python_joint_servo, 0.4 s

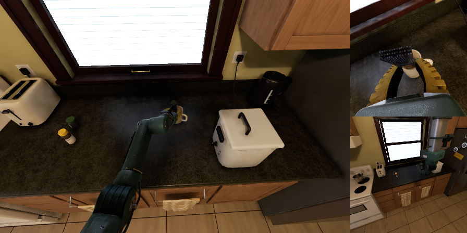R joints -62 30 20 40 -15 -33 18, 412 583 121, 52 68 -52, 79 -61 0, 32. Torso joints 438. Base. Camera 227 73 702, 23 61 -75, 94 -35 0
arm.servo_j([-1.083, 0.527, 0.353, 0.701, -0.267, -0.575, 0.309])
arm.gripper.move(0.032)
torso.move(0.438)
base.move(0.000, 0.000, 0.000)

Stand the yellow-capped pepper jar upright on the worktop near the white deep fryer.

arm.servo_j([-1.084, 0.523, 0.359, 0.705, -0.264, -0.582, 0.306])
arm.gripper.move(0.066)
